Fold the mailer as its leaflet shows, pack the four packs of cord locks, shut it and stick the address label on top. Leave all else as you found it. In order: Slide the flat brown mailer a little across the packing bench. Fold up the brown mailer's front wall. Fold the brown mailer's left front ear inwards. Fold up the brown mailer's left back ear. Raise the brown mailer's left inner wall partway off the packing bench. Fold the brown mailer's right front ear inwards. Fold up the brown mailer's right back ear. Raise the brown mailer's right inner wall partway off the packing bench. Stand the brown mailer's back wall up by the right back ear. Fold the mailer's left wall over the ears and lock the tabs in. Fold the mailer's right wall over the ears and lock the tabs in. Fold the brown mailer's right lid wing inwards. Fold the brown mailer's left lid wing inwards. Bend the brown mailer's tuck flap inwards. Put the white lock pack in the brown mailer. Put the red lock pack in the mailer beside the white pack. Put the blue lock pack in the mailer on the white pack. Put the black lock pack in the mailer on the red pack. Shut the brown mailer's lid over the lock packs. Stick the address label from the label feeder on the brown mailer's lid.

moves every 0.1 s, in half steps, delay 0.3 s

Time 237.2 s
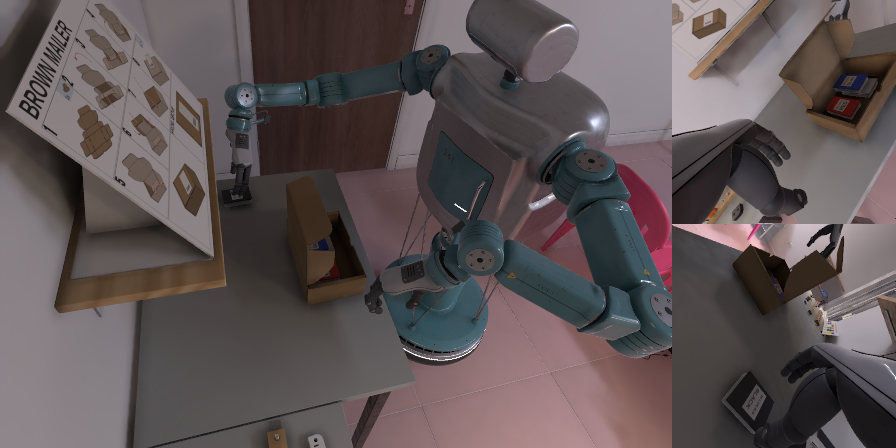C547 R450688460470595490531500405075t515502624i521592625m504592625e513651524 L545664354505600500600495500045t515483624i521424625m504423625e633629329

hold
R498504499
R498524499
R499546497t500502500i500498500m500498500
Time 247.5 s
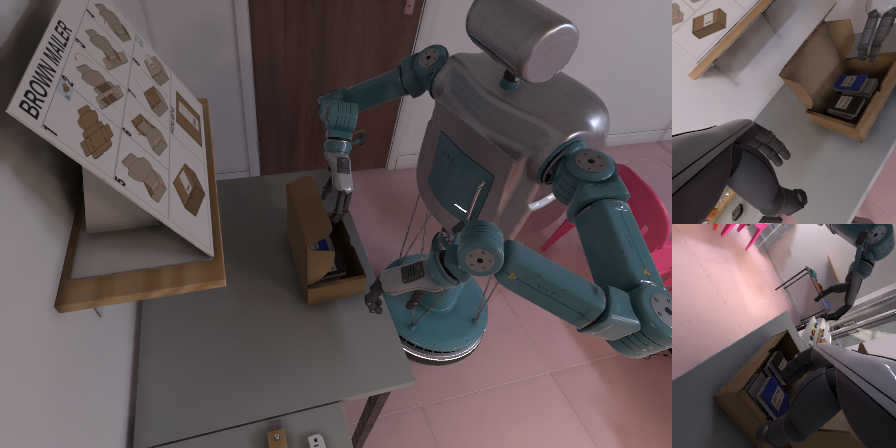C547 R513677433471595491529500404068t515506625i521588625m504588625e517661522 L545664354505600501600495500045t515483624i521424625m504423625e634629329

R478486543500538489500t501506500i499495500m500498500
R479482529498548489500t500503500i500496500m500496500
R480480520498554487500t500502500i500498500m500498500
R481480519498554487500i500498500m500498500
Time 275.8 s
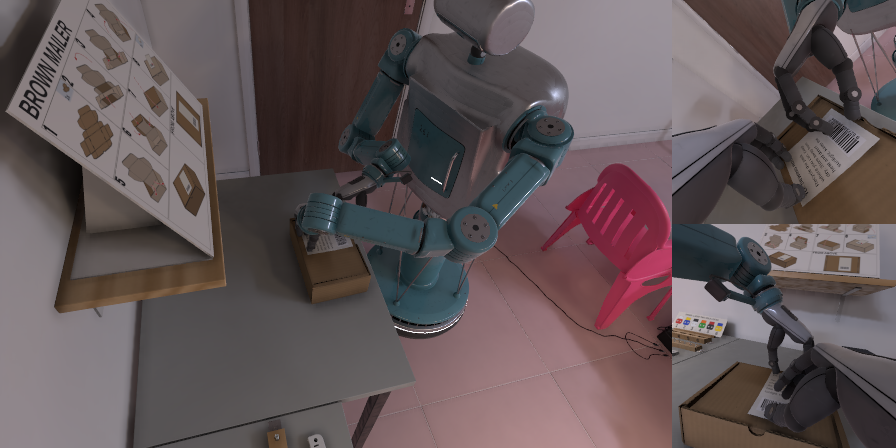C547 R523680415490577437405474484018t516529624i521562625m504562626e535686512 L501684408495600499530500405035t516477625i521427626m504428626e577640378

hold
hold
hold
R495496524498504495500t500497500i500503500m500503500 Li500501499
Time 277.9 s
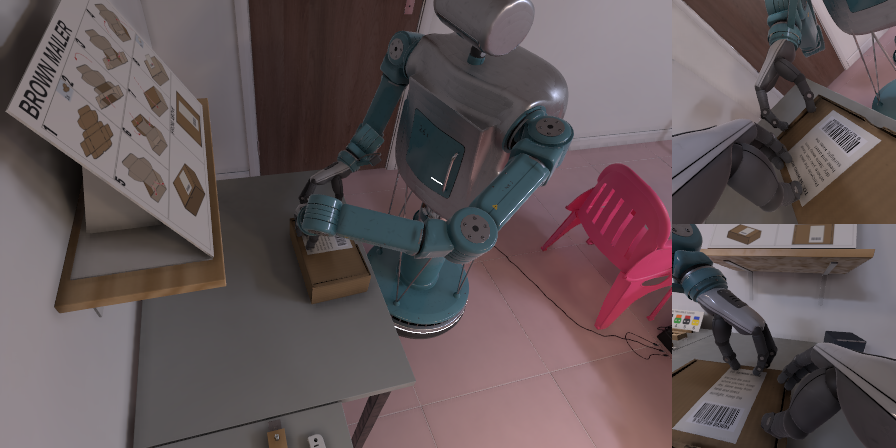C547 R509683431496576435402486489045t515517624i521577625m505577625e545693524 L501684408494600500530501405029t515473623i521430625m504428625e577640378

Rm498500501 L547500513485500494500t500509501
L560504516489500495500t500502500i500500501
L562508517t500497499
L562510517t500495499i501501500
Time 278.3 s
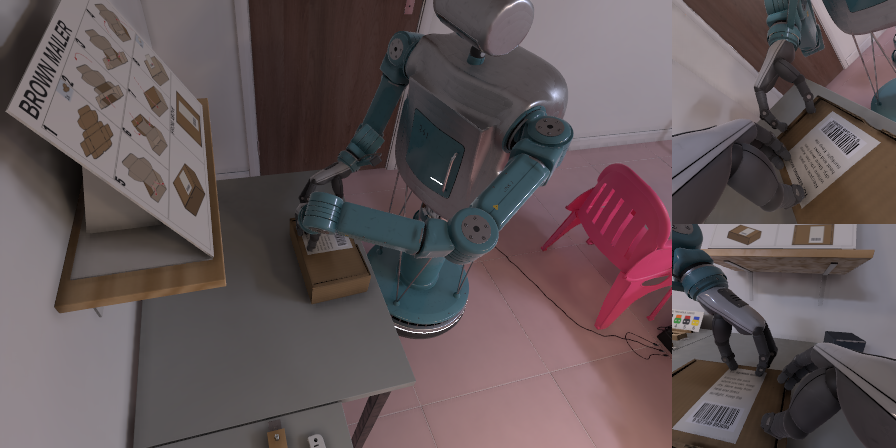C547 R509684431496576435402485489045t515517624i521577625m505577625e545693524 L502684409495600497530498405039t515480625i521425626m504428625e578640377

L563510515499500497500i501501500
L554508496i501501500
L538506477
Rm498500501 L505506467i501501500
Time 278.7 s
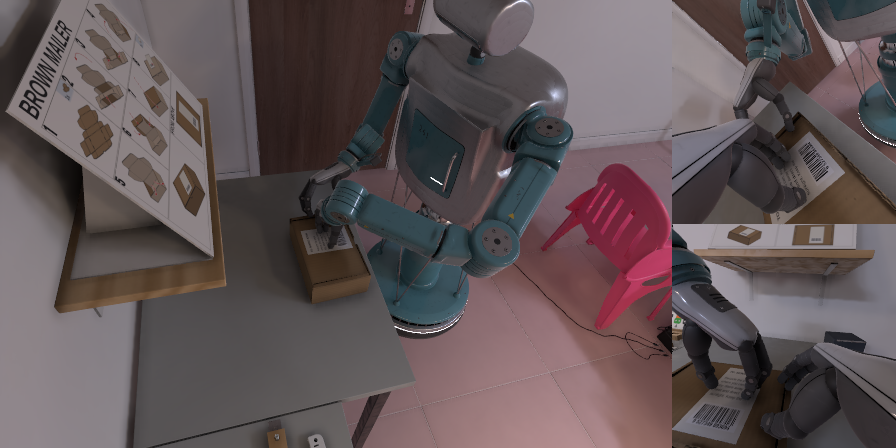C547 R509683431496576435402485489045t515517624i521577625m504577625e545693524 L515684413496600492530494405038t515480625i520426626m504428625e587641370

L472506467
Rm498500501 L448506468i500506499
L438506472
L435504475i499503499
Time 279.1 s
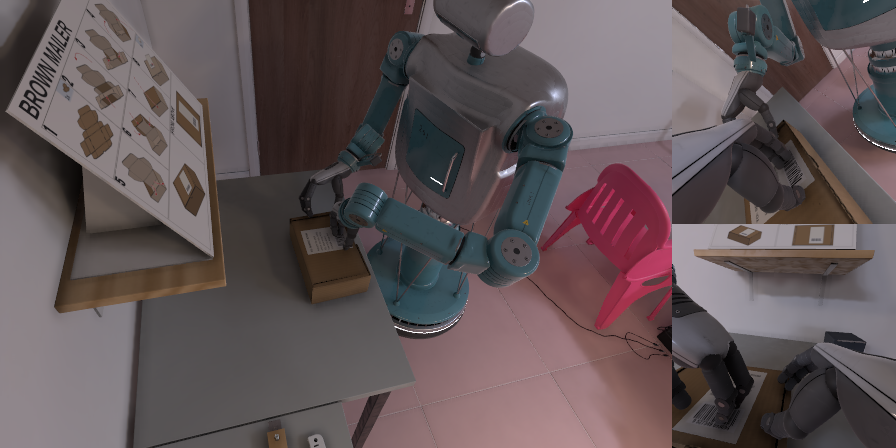C547 R510683431496576435402485489045t515517624i521577625m504577625e545693524 L522684410497600492530494405038t515479624i522423626m504428625e594642367

L440504473i499501500
L463506463
L492506456i499499500
L524508469i499499500
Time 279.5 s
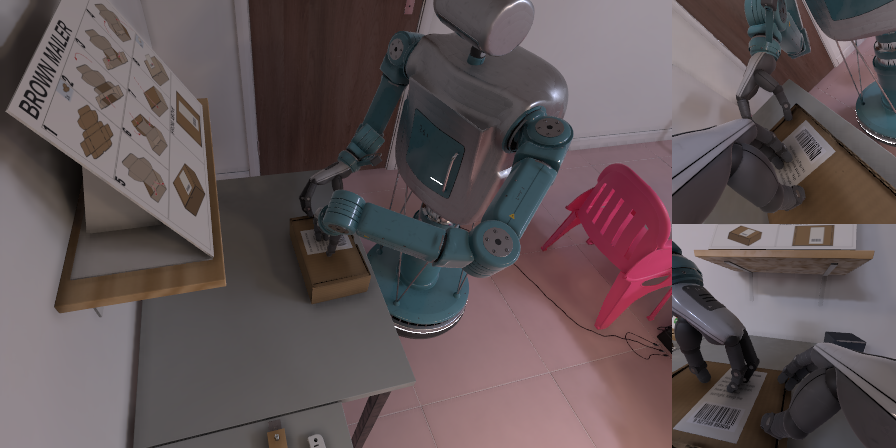C547 R510683431495576435402485489045t515517624i521577625m504577625e545693524 L511684405498600493530494405035t515479624i522430625m504428625e585641372

L547510491i499503500
L562510508i500505500
Rm498500502 L563508515
L562508517
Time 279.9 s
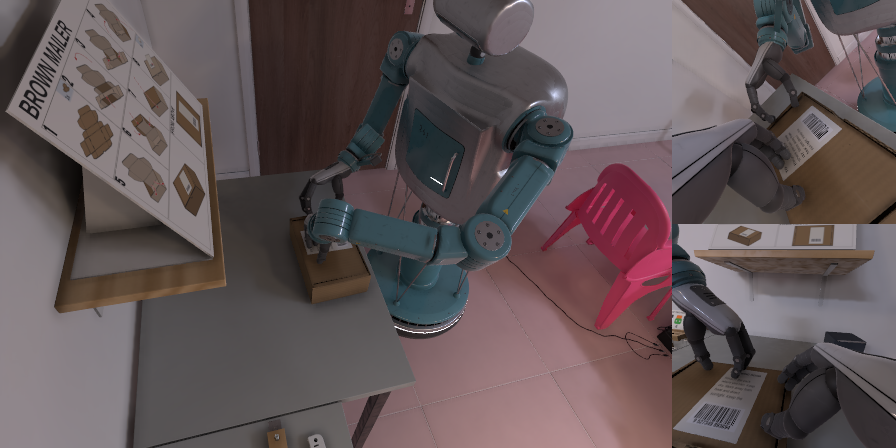C547 R509683431496576435402485489045t515517624i521577625m504577625e545693524 L508683399497600493530494405037t515479624i521425625m504428625e583640373

L560508516
L539506510i501498501
Rm499501501 Li501497501
hold
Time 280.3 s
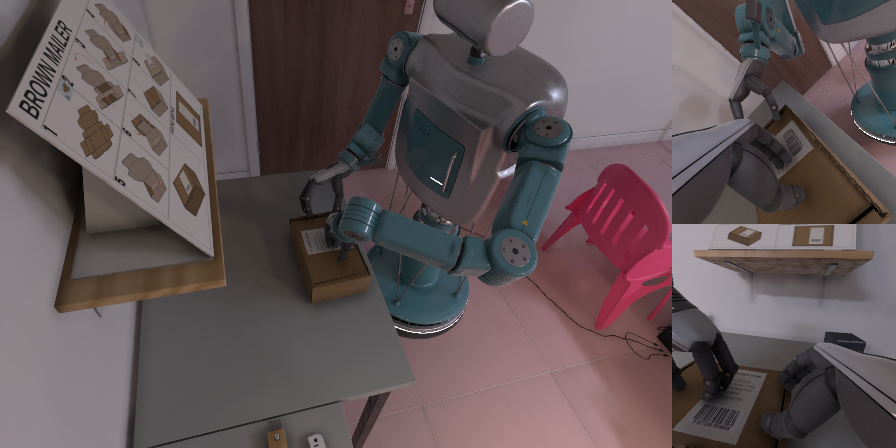C547 R509683431495576435402485489045t515517624i521577625m504576626e545693524 L521684402497600492531493405034t515478624i520431625m504428625e595642367

Li501496501
R500506500m499501500 L501500498
R498468506e509498473 L504474491i501495501
R494424515e524494443 L507444477
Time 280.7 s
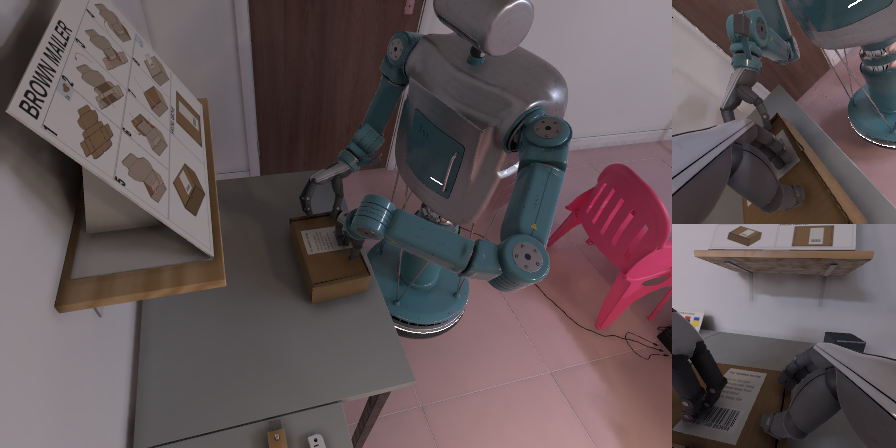C547 R509683431495576435402485489045t515517624i521577625m504576626e545693524 L526684403497600492530493405034t515479624i521431625m504428625e599643365

R492396529e534488423 L514440450i500500499
R488404539m501500499e529484423 L523456427
R491442527e514486450 L526466416
R496478509m501500500e504494480 L527468414i500501500
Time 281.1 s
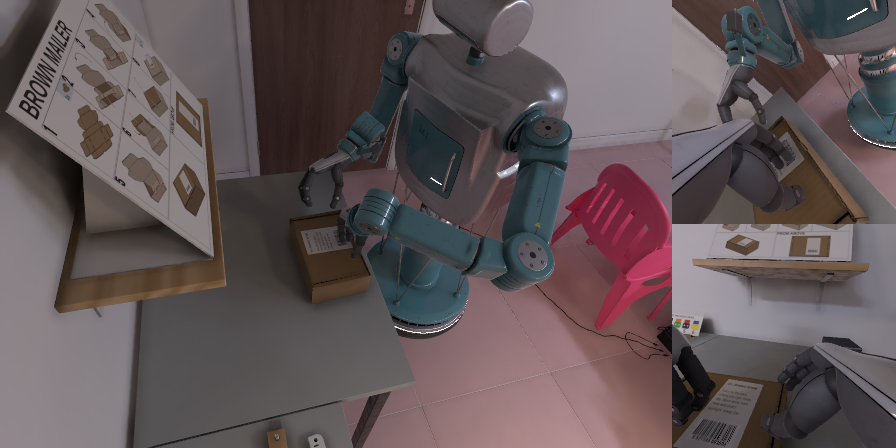C547 R509673433497577436401487489045t515517624i521577625m503577626e547692519 L527677400497600492530493405036t515478624i522426626m504428625e599640364

L526468416
R500500500 L526468416
L526468416
L526470422
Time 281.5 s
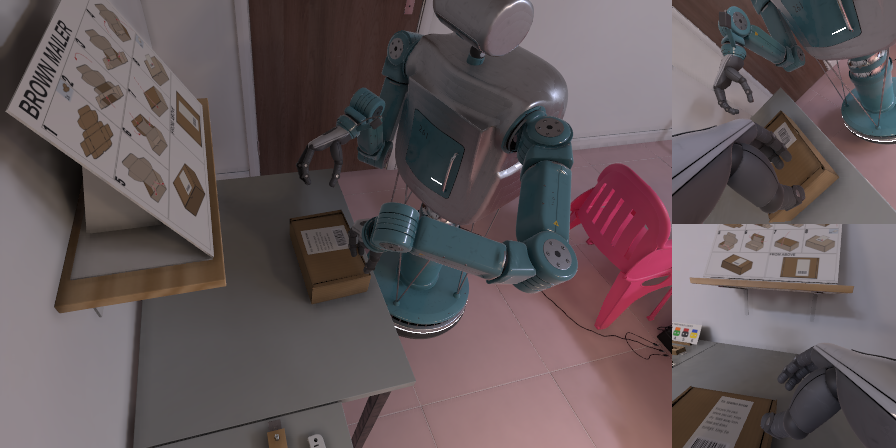C547 R507662438497577436401487489045t515517624i521577625m504577625e551690508 L533669382497600492530493405036t515478624i522428625m504428625e606635360

L516482450
hold
hold
L499500502
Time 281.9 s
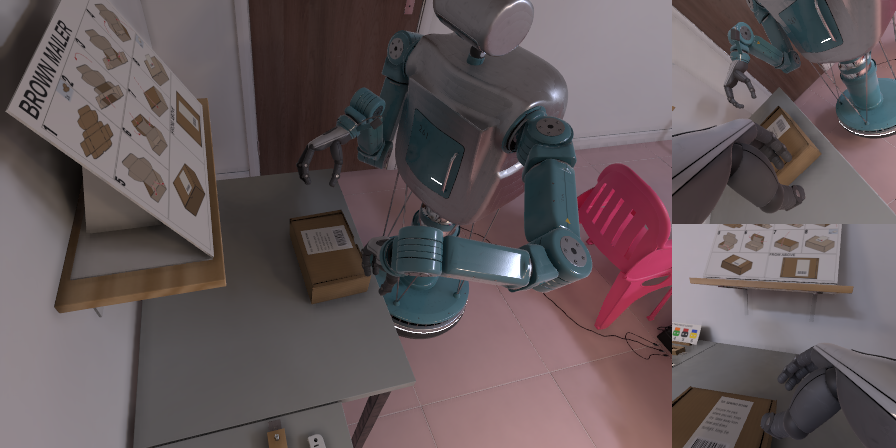C547 R507662438497577436401487489045t515517624i521577625m504577626e551690508 L538663365497600492530493405035t515478624i522428625m504428625e609631359

L500500500
hold
R502500501
hold
R502500501
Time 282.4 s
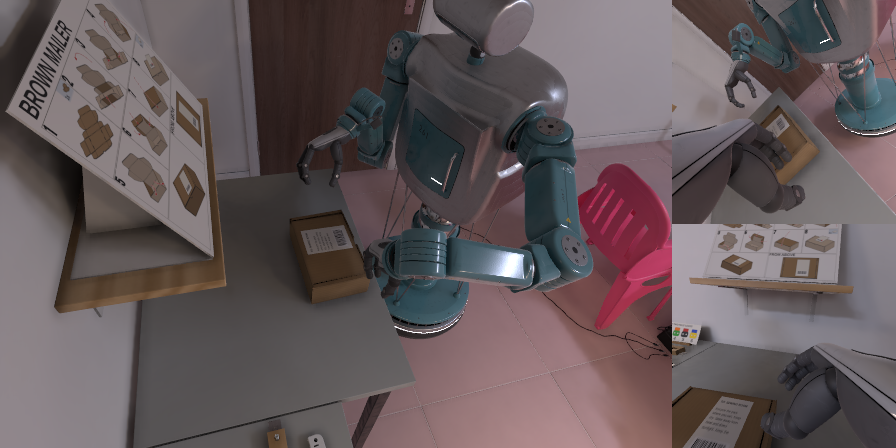C547 R507662438497577436401487489045t515517624i521577625m504577626e551690508 L538662365497600491530493405035t515478624i522428625m504428625e609631359

hold
hold
hold
hold
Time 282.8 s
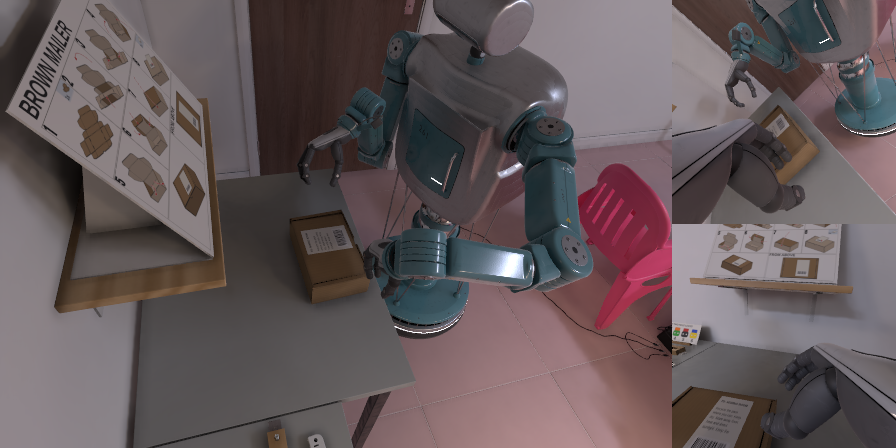C547 R507662438497577436401487489045t515517624i521577625m504577626e551690508 L538662365498600491530493405035t515478624i522428625m504428625e609631359

hold
hold
hold
hold
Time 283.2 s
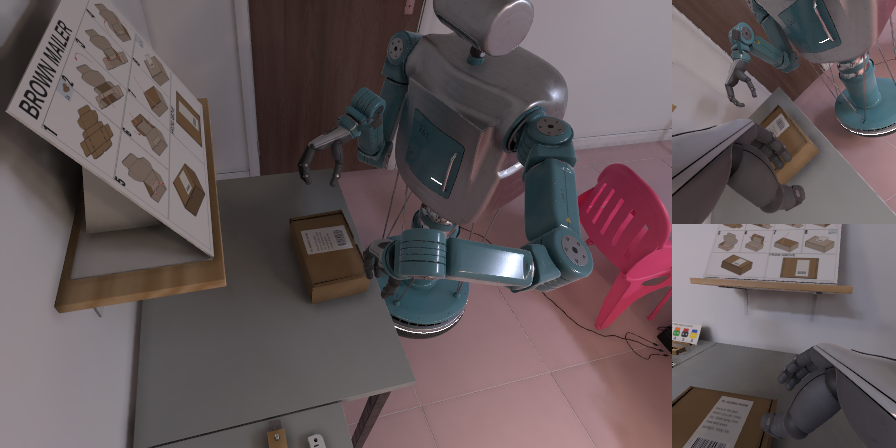C547 R508662438497577436401487489045t515517624i521577625m504577626e551690508 L538662365498600491530493405035t515478624i522428625m504428625e609631359

hold
hold
hold
hold
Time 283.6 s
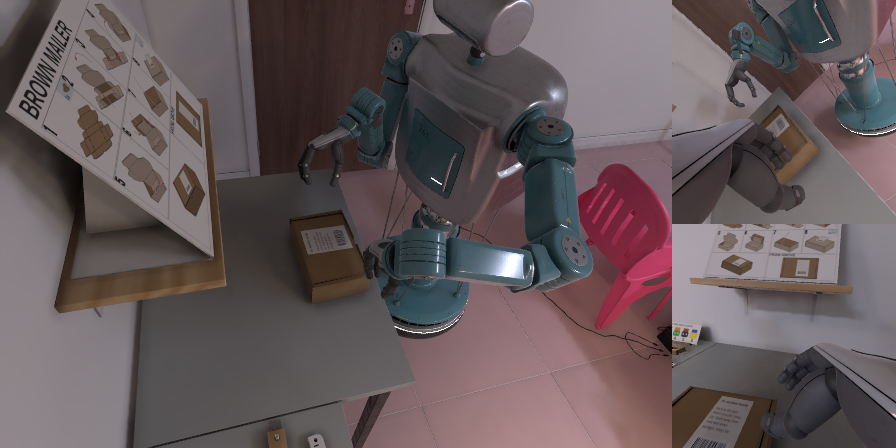C547 R507662438497577436401487489045t515517624i521577625m504577626e551690508 L538662365498600491530493405035t515478624i522428625m504428625e609631359

done
